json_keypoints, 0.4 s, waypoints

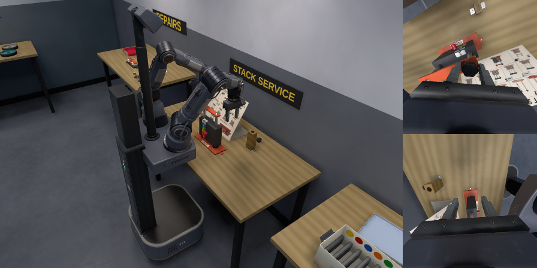R 388 -211 1040, 0 1 -100, -100 -1 0, 54. L 385 73 1014, 0 0 -100, 47 88 0, 43. Base. Camera -499 -1262 1897, 44 68 -58, 84 -54 0
{"right": {"points": [388.5, -212.9, 1160.3, 425.2, -211.0, 1040.2, 350.7, -211.8, 1040.5]}, "left": {"points": [384.7, 72.6, 1133.8, 399.5, 100.5, 1013.8, 370.1, 44.9, 1013.7]}, "base": [0.0, 0.0, 0.000]}

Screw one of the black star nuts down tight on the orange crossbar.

{"right": {"points": [388.3, -212.3, 1160.9, 425.0, -210.5, 1040.7, 350.5, -211.6, 1041.1]}, "left": {"points": [385.1, 72.9, 1133.7, 396.8, 95.1, 1013.7, 373.5, 51.0, 1013.7]}}
